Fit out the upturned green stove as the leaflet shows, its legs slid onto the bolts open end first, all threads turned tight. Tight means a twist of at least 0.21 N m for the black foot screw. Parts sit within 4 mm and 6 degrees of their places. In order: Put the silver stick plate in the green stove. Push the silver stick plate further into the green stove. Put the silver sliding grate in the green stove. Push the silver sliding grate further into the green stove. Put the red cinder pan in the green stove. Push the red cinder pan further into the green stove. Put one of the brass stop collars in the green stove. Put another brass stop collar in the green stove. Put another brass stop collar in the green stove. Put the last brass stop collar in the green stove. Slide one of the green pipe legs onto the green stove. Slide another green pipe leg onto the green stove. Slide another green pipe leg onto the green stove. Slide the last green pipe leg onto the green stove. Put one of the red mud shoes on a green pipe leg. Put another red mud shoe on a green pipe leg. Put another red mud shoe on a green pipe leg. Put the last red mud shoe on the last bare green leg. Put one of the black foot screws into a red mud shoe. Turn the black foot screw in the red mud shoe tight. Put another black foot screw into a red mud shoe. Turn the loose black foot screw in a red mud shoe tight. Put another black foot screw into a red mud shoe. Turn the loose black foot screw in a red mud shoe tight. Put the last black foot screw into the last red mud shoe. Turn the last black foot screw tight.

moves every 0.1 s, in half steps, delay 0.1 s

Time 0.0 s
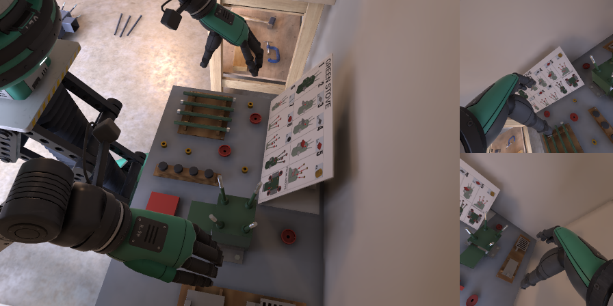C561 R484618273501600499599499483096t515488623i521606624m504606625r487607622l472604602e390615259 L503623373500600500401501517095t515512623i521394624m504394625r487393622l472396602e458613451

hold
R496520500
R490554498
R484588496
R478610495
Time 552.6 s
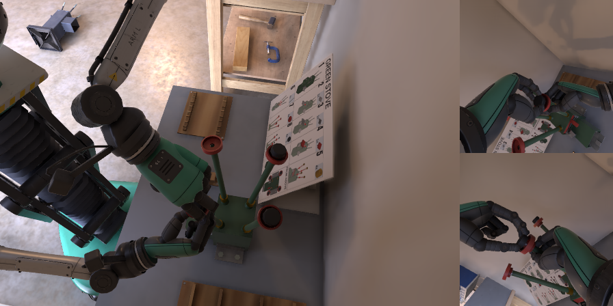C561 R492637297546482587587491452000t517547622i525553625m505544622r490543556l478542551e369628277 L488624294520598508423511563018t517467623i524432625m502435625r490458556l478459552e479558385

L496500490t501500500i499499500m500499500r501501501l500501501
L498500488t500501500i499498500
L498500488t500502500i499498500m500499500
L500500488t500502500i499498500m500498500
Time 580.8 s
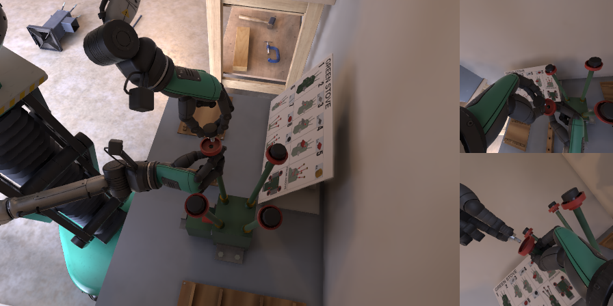C561 R499638325577502564563481425000t516545622i524550626m505542618r490543556l478542551e370629285 L494617328511598484406505466020t516470624i525435625m506435625r490457556l478458551e474542406

Lt502467485i496518493m499516493
hold
Rt504529485i490472483
hold
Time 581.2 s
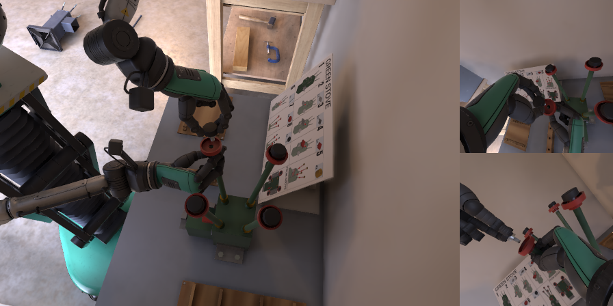C561 R499638325577502564563481425000t516545622i524550625m505542618r490543556l478542551e370629285 L494617328511598484406505466020t516470624i523435625m506435625r490457556l478458551e474541406

L496498496t503465484i498519493m500516492
Rt504529484 L496500496
L494504496e504514502
L494506494e504516496
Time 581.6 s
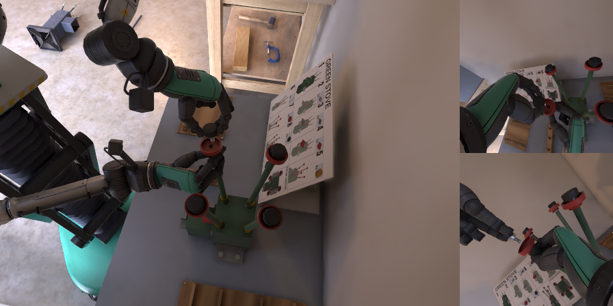C561 R499638325577502564563481425000t516544622i524549625m505541618r490543556l478542551e370629285 L494618328511598484406505466020t516470624i524435625m507435625r490457556l478458551e474543405

L494506494e504512496
L494508494502500500500
Rt504528485i490472483 L494506494
L494508494
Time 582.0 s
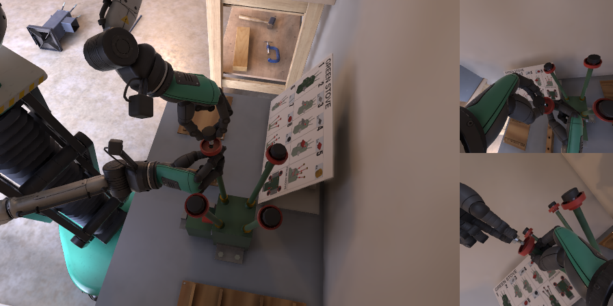C561 R499638325577502564563481425000t516545622i524549625m505541618r490543556l478542551e370629285 L493620327511598485406505466020t516470624i524435625m507435625r490457556l478458551e475544404

L496508496
L496508496
L496508496
L498508496
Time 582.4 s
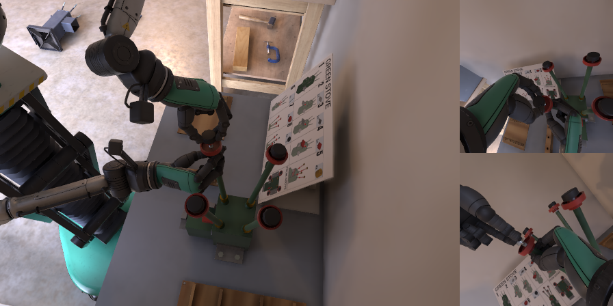C561 R499638325577502564563481425000t516544622i524549625m505541618r490543556l478542551e370629285 L493622327511598485406505466020t516470624i524435625m507435625r490457556l478458551e476545403

L498506496
L498506496
L496506496
L496506496
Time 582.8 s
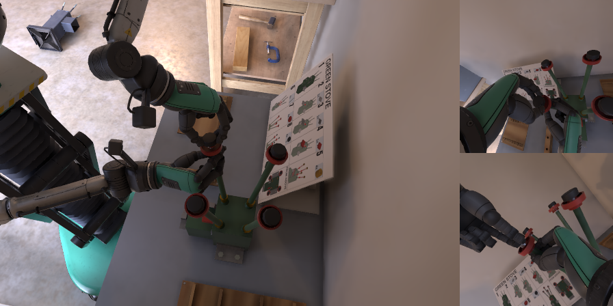C561 R499638325577502564563481425000t516544622i524549625m505541618r490543556l478542551e370629285 L493624326511598485406505466020t516470624i524435625m507435624r490457556l478458551e476546402

L496504498
R496498498500500500500 L496498498t502464483
hold
Lm499517493
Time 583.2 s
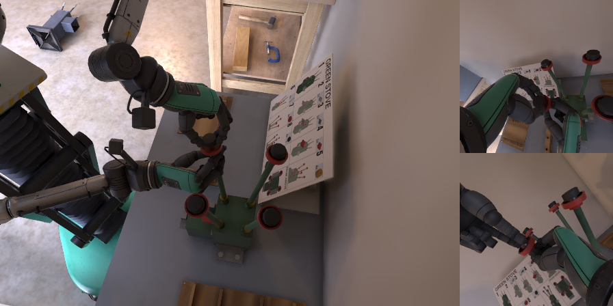C561 R499638326577502564563482425000t516545622i524549625m505541618r490543556l478542551e370629285 L493624326511598485406506466020t515470624i524435625m507434624r490457556l478458551e476546402

R496498496
hold
Ri490472483
R494498494 L496498500500502500500
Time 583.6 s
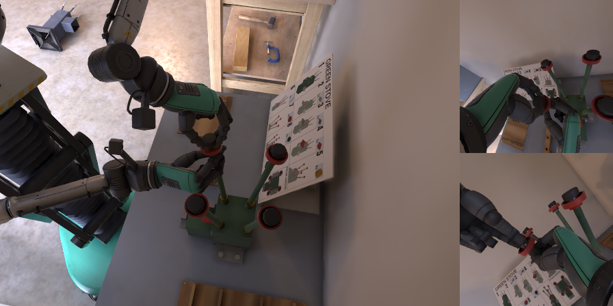C561 R500638326577502564563482425000t516545622i524549625m505541618r490543556l478542551e370629285 L493624326511598485406505466020t515470624i524435625m507434625r490457556l478458551e476546402

R492498492 L496498500500504498500
R490500490 L496498500500510498500
R488500488 L498498500500516498500
R486500486 L498498498504536494500t504465483e493514538
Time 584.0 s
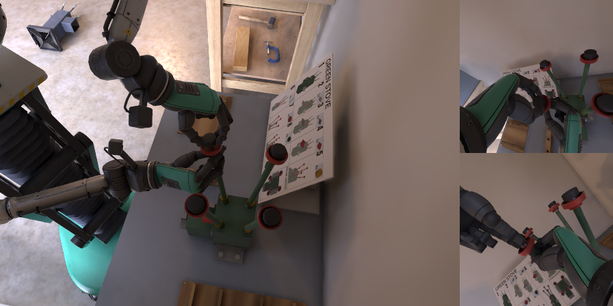C561 R499638326577502564563482425000t516545622i524549625m505541618r490543556l478542551e370629285 L493624326511598484404506473020t515470624i524435625m507435625r490457556l478458551e476546405

L498498498510570488500e482536577
Rt505535478i493478489 L498498500512596484500e463552611
L498500502511606482500
Ri492477488 L498500500511604482500t504463483i497519493e445540600
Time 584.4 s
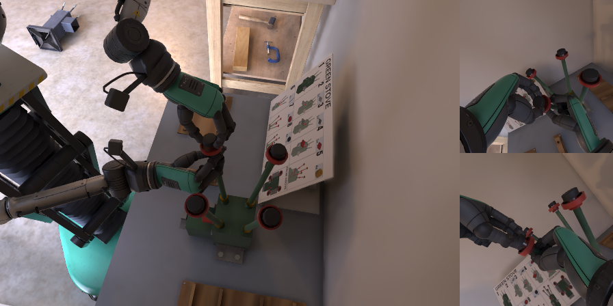C561 R499638326577502564564482425000t516546622i524553626m505542619r490543556l478542551e370629284 L493624326511598485412517545020t516470624i524435625m507435625r490457556l478458551e469555424

Rt505533479i492474486 L498498500512594484500
Ri492475488 L498500500510586486500
L498498498506558490500
L498498498500524496500
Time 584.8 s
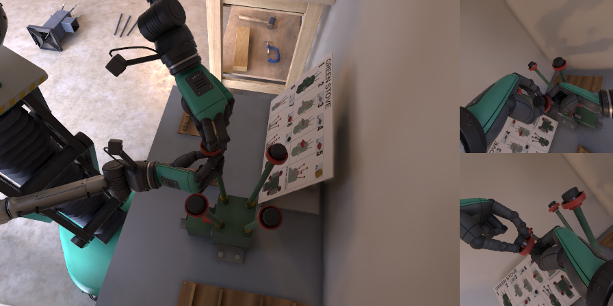C561 R499638326577502564564482425000t516546622i525553626m505542619r490543556l478542551e370629285 L493624326511598485446519582020t516470624i524435625m507435625r490457556l478458551e462558434

hold
Lt503465484
Lt503468487i497517494m499515494
L496498498500496498500t501485496i498508498m499507498
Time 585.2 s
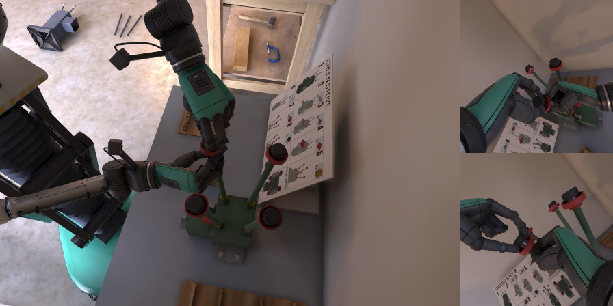C561 R499638326576502564564482425000t516546622i525553626m505542619r490543556l478542551e370629285 L493624326511598484448520583020t516470624i524435625m507435625r490457556l478458551e461558435

L496498498500492500500t499500500i500499500m500500501
L496498500498464506500t500501500m500499500
L494496502492428512500t500501500i500499500m501498500
L494494502488404514500t500502500i500499500m500499499
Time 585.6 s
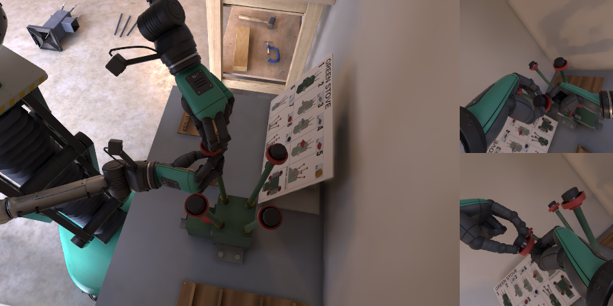C561 R499638326576502564564482425000t516546622i525553626m505542619r490543556l478542551e370629285 L493624327511598484420518557025t516472624i525431626m507432625r490457556l478458551e463559433

L494494498488394516500t500504499i499498499m500497499
L492496494486392516500m500498499e555490404
L490498492488394516500t500502500m500499500e551492391
L490498492490394516500t500502500r500501502l500501501e543498395
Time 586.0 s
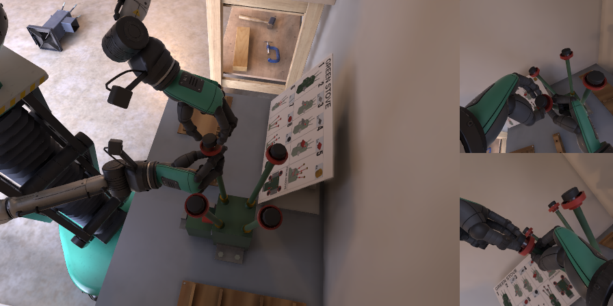C561 R499638326576502564564482425000t516546622i525553626m505542619r490543556l478542551e369630285 L493624327511598483402508480030t516476623i524430625m507430624r490457556l478458551e474558415

L490496492491394518500t499501501i500501501r500503503l501503503e529504403
L492498492491394518500r500501505l501502505e522512413
L492502494491396518500r500501503e514518428
L492498494492420514500r500499505l500500502
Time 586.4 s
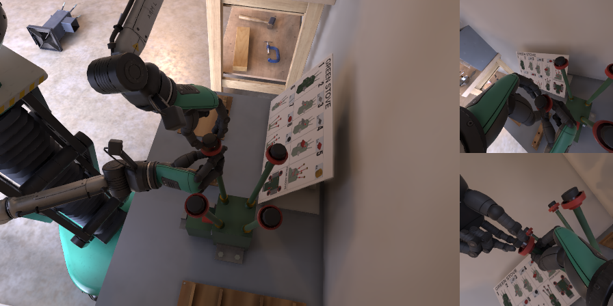C561 R499638326576502564564482425000t516546622i525553626m505542618r490543556l478542551e370629285 L493624327512598484444493418031t515477624i524431626m507430625r490459561l479461556e478560397

L492498494496460508500r500501505l500500502
Li500499500
L494496496r500500502l500500502
Lr500500501l500500502
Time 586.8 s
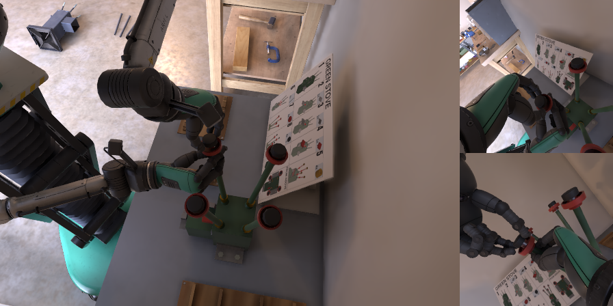C561 R499638326576502564564482425000t516546622i525553626m505542619r490543556l478542551e369630285 L493624327511598484452491412031t515477624i524430626m507430625r490459565l478461558e479561394

hold
Ll501500502
hold
L494496496
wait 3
L498496494502504498500t500495500i499506500m499504501
L500496492502508498500
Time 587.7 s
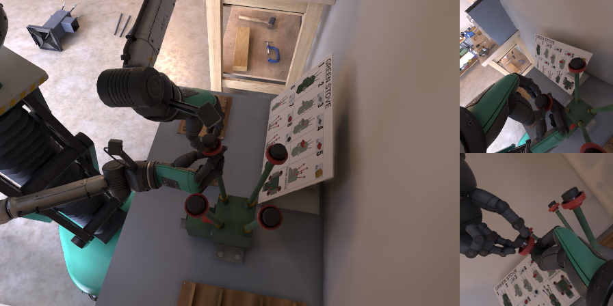C561 R499638326576502564564482425000t516546622i525553626m505542619r490543556l478542551e369629285 L493623326511598484451492413029t515476624i524431626m507431625r490460566l479461560e479561393

L498496494502512498500i500507499m500504500
L496498496502522496500t500496500i500501499m500505500
L496498496506554490500t501485496i499510497m500507497r500500499l500500499
L496498496510586486500t503469488i497517494m499514493r500500497l500500497e493484550
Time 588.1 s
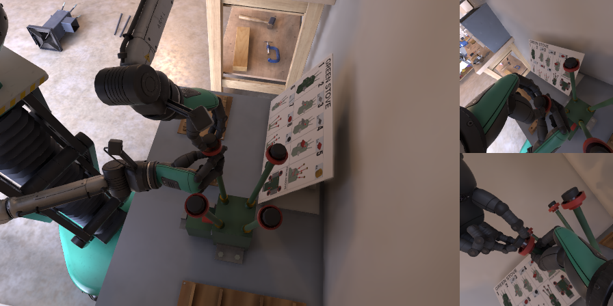C561 R499638326576502564564482425000t516546622i525553626m505542618r490543556l478542551e369629285 L494623326511598484433496426022t515472625i524434625m506435626r490460566l479461560e478560397

L496498498511598482500t504462482i497522493m499518491
L496496498511600482500t505459479i497523491m499519490r500500497l501500497
L496496498511602482500m500518491r500500497l501499497e469494595
L498496500511602482500t505461480
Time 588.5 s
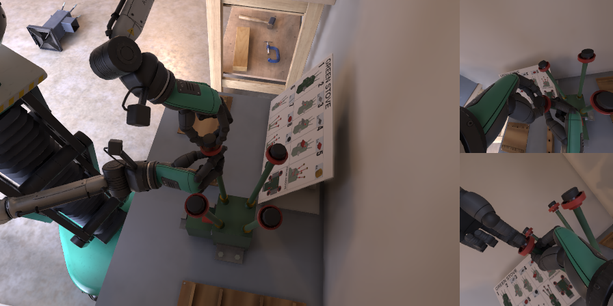C561 R499638326576502564564482425000t516546622i525553626m505542618r490543556l478542551e370629285 L493624326511598484401510493019t515470624i525436625m504437624r490460562l479461556e474557413

L500496500511602482500t504463482i496520492m501517492r500500497l500500498
L500496498512602484500t504466484i495519493m500515493r500500497l500500498e447504590
L500496498512594484500t503469486i495517494m500513494l500500498
L500498498510586486500t503471488i496516495m500512495r500499498l500499498
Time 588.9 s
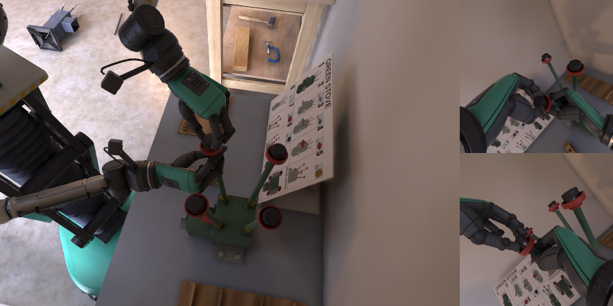C561 R499638326576502564564482425000t516546622i525553626m505542618r490543556l478542551e370629285 L493624326511598485430518569020t516471624i524435625m505436624r491460558l479460553e464558431

L500498498506566490500t502473490i498516495m500511496
L500496498502532494500r499499499l500499499
L500496498500508498500r499499499l500499499
Lt501474490i497515495
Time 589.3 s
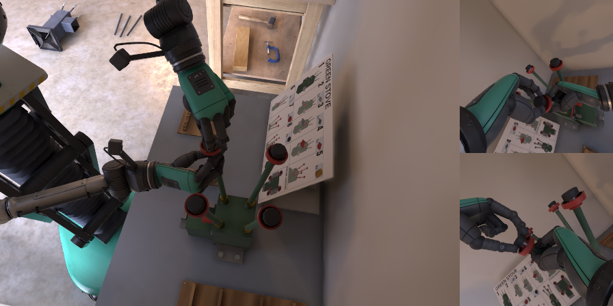C561 R499638326576502564564482425000t516546622i525553626m505542618r490543556l478542551e370629285 L494624326512598484449520584020t517471624i525435626m505437625r490459557l478459552e461559435

hold
L500496498500496500500t500485496i498508498m500506498
L500496498500492502500t500499500i500501500m500501500
L498498498498474506500t500501500i500499500m500499500
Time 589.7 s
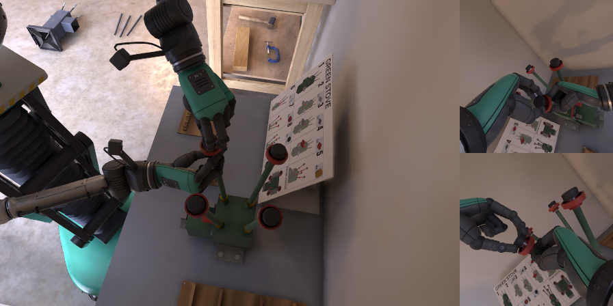C561 R499638326576502564564482425000t516546622i525552626m505542618r490543556l478542551e370629285 L494623326511598484445519581022t517473624i525434626m505436625r490458557l478458551e461559435

L494498500494440510500t500501500i500499500m500498500
L492496500490412514500t500501500i500498500m500497500
L492496496486398514500t500502500i500498500m500498500
L492498494486392516500t499504500i499497499m500496500r500501502l500501501e555490406
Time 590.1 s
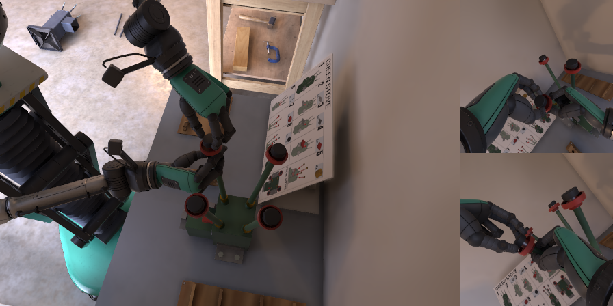C561 R499638326577502564564482425000t516546622i525553626m505542618r490543556l478542551e370629285 L493623327511598483406515529027t517474624i526431626m505433625r490458557l478459551e467559427

L492498494488392516500t499503500m501497500r500501506l501502505e555488394
L492496494490392516500i499499500l500501504e545496391
L492500494491392518500t499500500i499500500l500501503e535506397
L492500494491392518500r500500502l500500502e525512407
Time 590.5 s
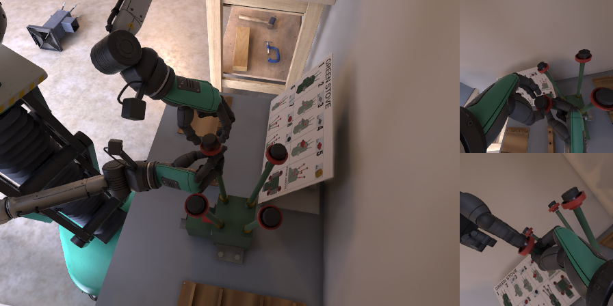C561 R499638326576502564564482425000t516546622i525553626m505542618r490543556l478542551e370629285 L493624327511598483408504460031t516477624i524430626m506430625r490459562l478460556e476559406

L492498494491392518500r500500502e516518418
L492500494490404516500r500500502l501500502e508522436
Re492502490 L492500494494442510500r500500502e503512466
Lr500500502l500500502
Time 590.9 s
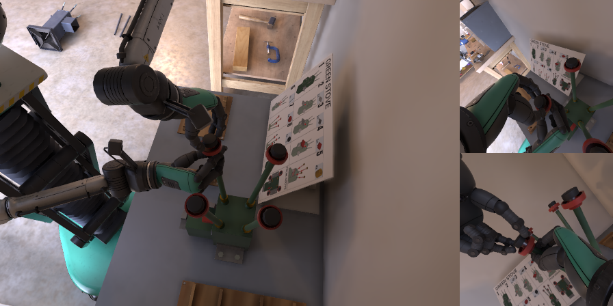C561 R499638326576502564564482425000t516546622i525552626m505542618r490543556l478542551e370628284 L493623326512598483451491413031t515476624i524430625m506430625r490460565l479460558e479562394

L492498498502496502500
hold
hold
L496498494500504500500t500497500i500503500m500503500l501501501
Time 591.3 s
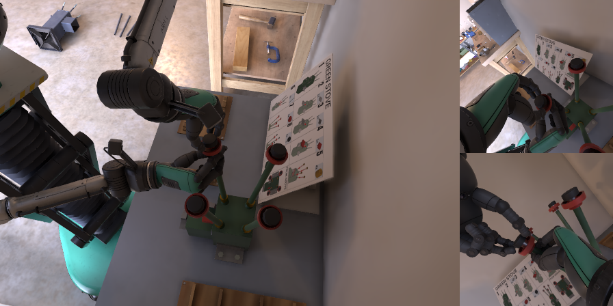C561 R499638326576502564564482425000t516546622i525552626m505542618r490543556l478542551e370629284 L493623326511598484453491412031t515476624i524430625m506430625r490459566l478460559e479562393

L498498494500508498500t500495500i500505500m500505500
L498496496502512496500i500505500m500505500
L496496496504524496500t500496500i500499500m500502500
L496498496506554492500t500494499i499504499m500504499l500500499
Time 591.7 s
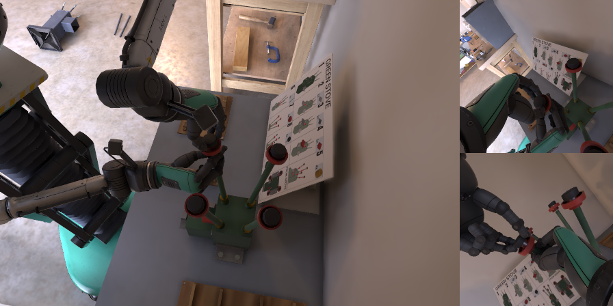C561 R499638326576502564564482425000t516546622i525552626m505542618r490543556l478542551e370629284 L494624326511598484439494421024t515472625i524432626m506434626r490460566l479461560e479561394

L496498498510584486500t502477492i498513496m500511495r500500498l500500498e493482552
L496496498511598482500t503469488i498517495m499516493r500500497l501500497
L496496498511602482500t503466485i498517494m499517492r500500497
L498496498511602482500t504463482i497519493m499518491r500500497l501499497e469494595
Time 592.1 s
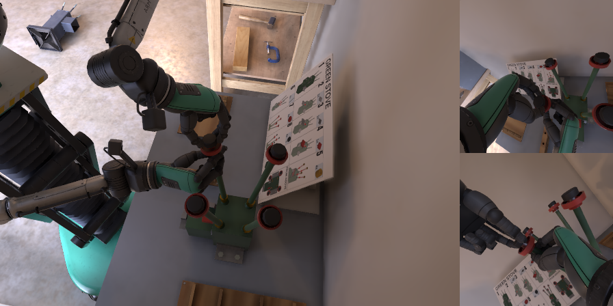C561 R499638326576502564564482425000t516546622i525552626m505542618r490543556l478542551e370629284 L493624326511598484402508483020t516471624i524435625m505436625r490460563l479461557e476559409

L498496498511602482500t505460479i497520492m500519490r500500497
L500496500511602482500m500519491r500500497l500500498
L500496500511602482500i497521492r500500497l500500498e445502592
L500496498512596484500t504461480m500518491l500500498
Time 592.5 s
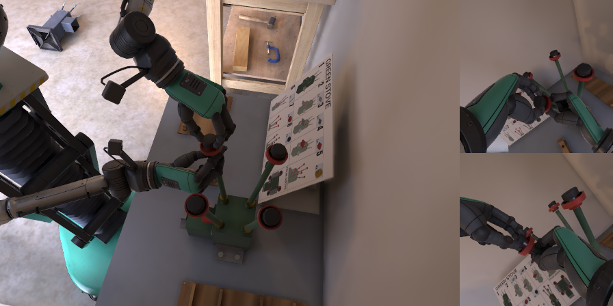C561 R499638326576502564564482425000t516546622i525553626m505542618r490543556l478542551e370629285 L493624326511598485415517549019t517470624i524434625m505437625r490460560l479461554e466559429

L500498498510586486500t502463482i497520493m501517492r500499497l500499498
L500496498506566490500t501465484i498519493m501516493l500499498
L500496498502532494500t501467485i498518494m500515493
L500496496500508498500t500468486m499515493r500499499l500499499
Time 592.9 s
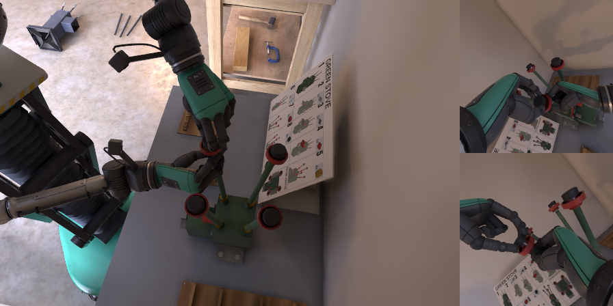C561 R499638326576502564564482425000t516546622i525553626m505542618r490543556l478542551e370629284 L494624326512598484449520584019t517470624i523434625m506436625r490459557l479460552e461559435

Lt500470487i498517494m499514493l500499499
Lt499471488i498516495m500514494r500499499
L496498496500500500500m500513494r499499499
hold
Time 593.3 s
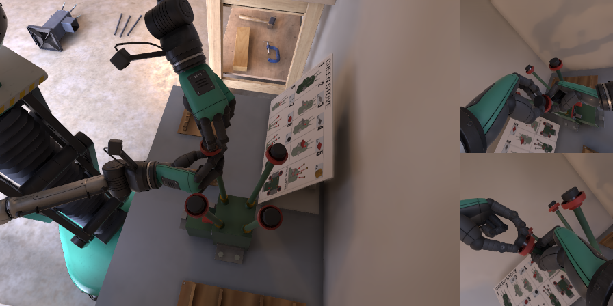C561 R499638326576502564564482425000t516546622i525552626m505542618r490543556l478542551e370629284 L493624326512598484450520584020t516470624i524434625m506436625r490458556l478459551e461559435

hold
hold
L494498496
hold
hold
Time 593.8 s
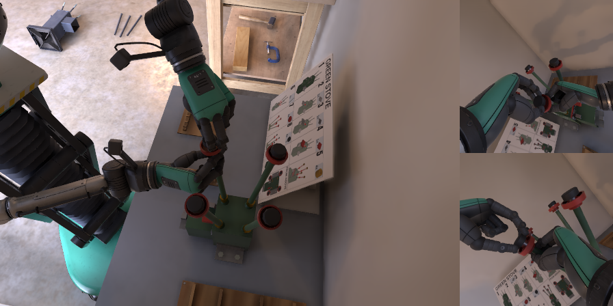C561 R499638326576502564564482425000t516546622i525552626m505542618r490543556l478542551e370629284 L493624326512598484449520584020t515470624i524434625m505436625r490458556l478459551e461559435

hold
L498496496500496500500t500478492i499512496m500511495
L500496498498484502500t500492498i500504499m500504499
L498496498496454508500t500501500i500499500m500499500
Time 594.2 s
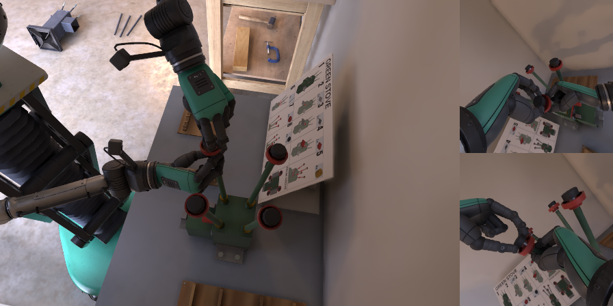C561 R499638326576502564564482425000t516546622i525552626m505542618r490543556l478542551e370629284 L493624326511598484447520582020t515470624i524434625m506436625r490458556l478459551e461559435

L494496500492422512500t500501500i499498500
L494496498488404514500t500501500i499498500m500498500
L492496494486396514500t500502500i499498500m500498500
L490496492488392516500t500503500i500497500m500497500e557498400
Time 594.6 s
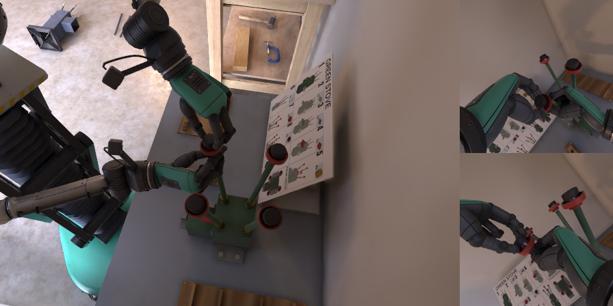C561 R499638326576502564564482425000t516546622i525552626m505542618r490543556l478542551e370629284 L494624327511598484409516537025t515473624i524431625m506434625r490458556l478459551e469560425

L490496492488392516500i500498500e551496393
L492496494490392516500t500503500i500501500m500498500r500501501l500501501e539504393
L492498494491394518500t500501500i500501500r501503503l501502503e529508403
L492500494491394518500r500501506l501502505
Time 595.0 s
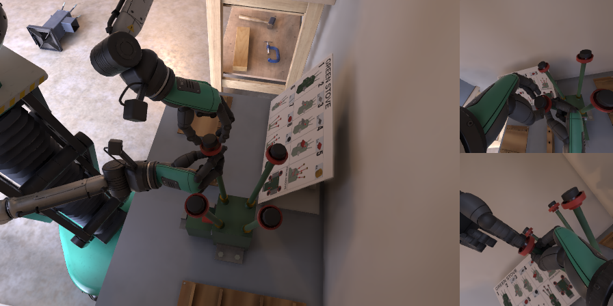C561 R499638326576502564564482425000t516546622i525552626m505542618r490543556l478542551e370629285 L493623327512598483414501449030t515476624i524430626m506431625r490459557l478460552e477560404

L492502494491396518500m501500500r500501505
L492498494492426514500
L492498494498468506500r500500502l500500502
Lr500500502
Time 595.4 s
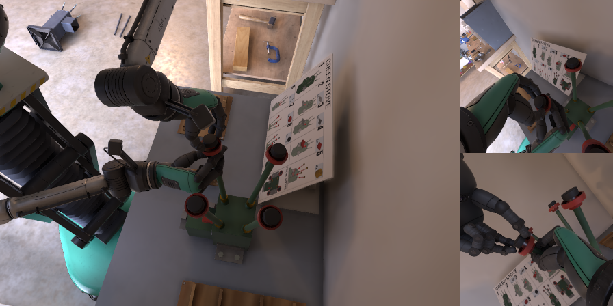C561 R499638326576502564564482425000t516546622i525552626m505541618r490543556l478542551e369630285 L493624326512598484452491413030t515476624i524430626m506430625r490460562l479461556e479565394

Lr500500502l500500502
Lr500500502
Lr500500502l500500502
Lt500497500i500504500m500504500
L496496496500504500500t500496500i500505500m500505500
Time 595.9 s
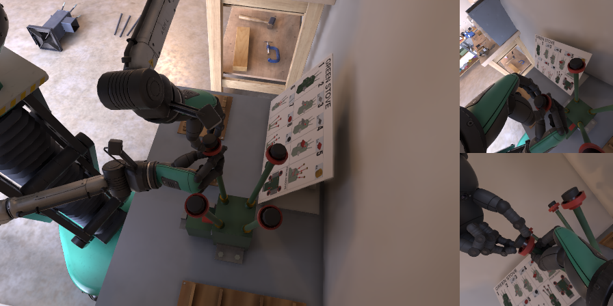C561 R499638326576502564564482425000t516546622i525552626m505542618r490543556l478542551e369630285 L493624326512598484452491413029t515476624i524431626m507431625r490460566l478461559e479565393

L498496494502508498500i500506500m500505500
L496496494502514498500t500497501i500500499m500505500l501500500
L496496494504530494500t500499500i500503499m500502499e498490512
L496498496506562488500t502482495i498512497m499509496r500500498l501500499
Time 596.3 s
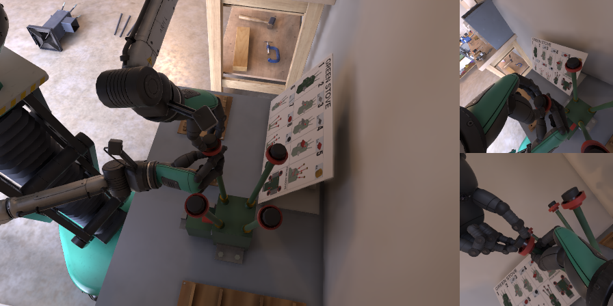C561 R499638326576502564564482425000t516546622i525552626m505542618r490543556l478542551e370629284 L493624326511598484441494419024t515473625i524432625m506435626r490460566l479461559e479564395

L496498496510588486500t504467486i497520494m499516492r500500497l500500497e492480554
L496498498512600484500i498517495l501500497
L496496498511602482500t504466485i498518493m500516492r500500497e478486585
L498496496511602482500t505463482i497521492m500518491r500500497l501499498
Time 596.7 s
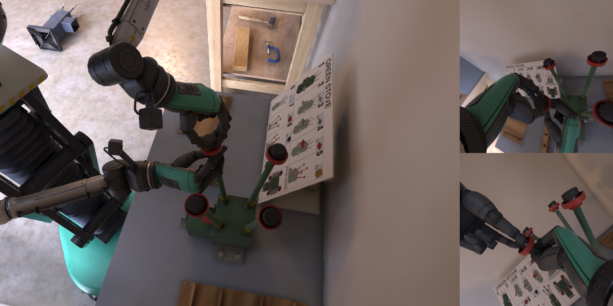C561 R499638326576502564564482425000t516546622i525552626m505541618r490543556l478542551e370629284 L493624326511598484401509487019t515471624i524435625m506436625r490460562l479461556e475560410

L500496496511602482500t505461481m499519491l500500498
L498496498511602482500t505462481m499518491r500500497l500500498
L500496498511600482500t505463483i497519493m499517492l500500498
L500498498512592484500t505466484i497518493m501516493r500499497l500499498e460498561
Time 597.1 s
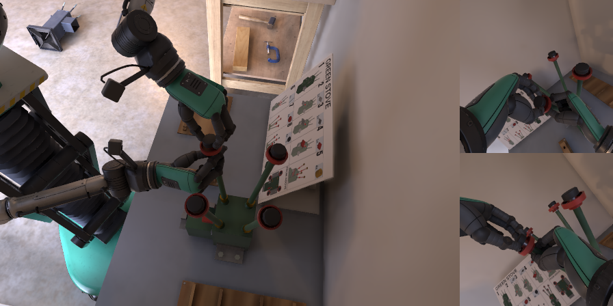C561 R499638326576502564564482425000t516546622i525552626m505542618r490543556l478542551e370629284 L493624326511598485417518552019t515471624i524435625m505437625r490460559l479460554e465561430

L500498498510584488500t504467485i497517494m500515493l500499498
L500496496506560490500t503469487m500514494r500499498l500499498
L500496496502526494500t502470488i498517495r500499498
Lm500513494l500499499
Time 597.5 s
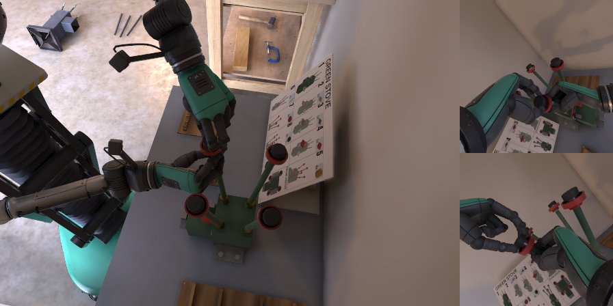C561 R499638326576502564564482425000t516546622i525552626m505541618r490543556l478542551e370628284 L494624326512598484449520584020t516471624i523435625m505437625r490459557l478459552e461560435

Lt501471488r499499499
Lt501473490i498515495m500512495
L498496496500496502500t500487496i499507498m500506498r500499500
L498496496498492502500t501500500i499500500m499500500r501500500
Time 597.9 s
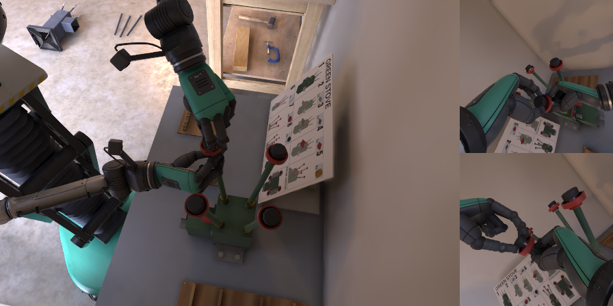C561 R499638326576502564564482425000t516546622i525552626m505541618r490543556l478542551e370628284 L494624326512598484448520583020t516471624i524435626m506437625r490458556l478458551e461560435

L496498498496468506500t500501500i500499500m500499500
L492498500494432512500t500501500i500498500m500498500
L490498498490410514500t500501500i500498500m500498500
L492496496488398514500t500503500i499497500m500497500
